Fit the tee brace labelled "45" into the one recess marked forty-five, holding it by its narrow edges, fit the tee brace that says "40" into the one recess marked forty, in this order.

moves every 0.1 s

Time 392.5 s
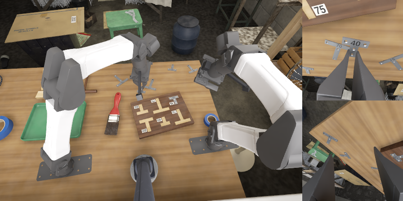C556 R566629364486588545467539414070 L492641362503596527400500510012

L544494433503479500500
L542497432504480500500
L537501436505482500500
L531505443505484500500
L523508455505488501500
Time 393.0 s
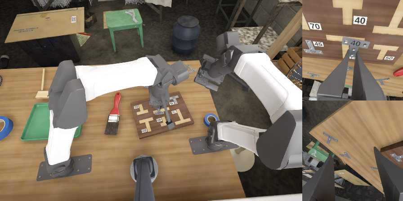C556 R566629364486588545467539414070 L509641335495595532402501482012

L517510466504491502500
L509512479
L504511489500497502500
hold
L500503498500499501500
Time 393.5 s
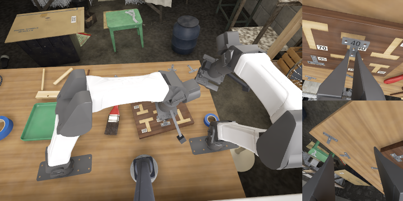C556 R566629364486588545467539414070 L514644326491593534404501474012

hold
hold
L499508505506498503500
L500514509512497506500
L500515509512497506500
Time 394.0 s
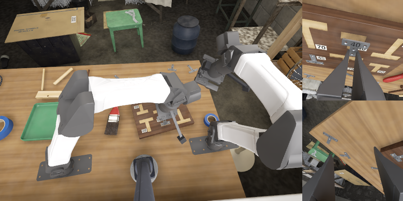C556 R566629364486588545467539414070 L514646327488591540404500472012

L500512506508498504500
L500506503
hold
hold
L500503500502500501500
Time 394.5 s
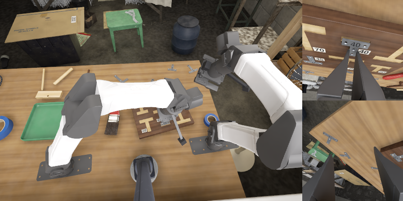C556 R566629364486588545467539414070 L514648329485588545405499470012

L501503500
L501503499502500501500
L501503500
L501503499
L501504499
